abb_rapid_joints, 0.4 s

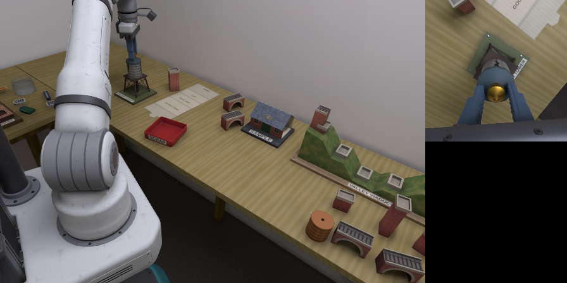R joints -62 48 62 -1 71 97, 381 598 976, 0 -2 -100, -57 -82 2, 32. Torso joints 482. Base. Camera 24 -453 1430, 46 63 -63, 83 -55 6
MoveAbsJ [-61.9,48.0,62.3,-0.5,70.6,97.1], vmax, fine, tool0;
g_MoveTo 31.9;
Set_torso [482.1];
Set_base [0.0,0.0,0.0];

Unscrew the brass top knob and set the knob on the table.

MoveAbsJ [-61.8,47.8,62.6,-0.1,70.3,148.9], vmax, fine, tool0;
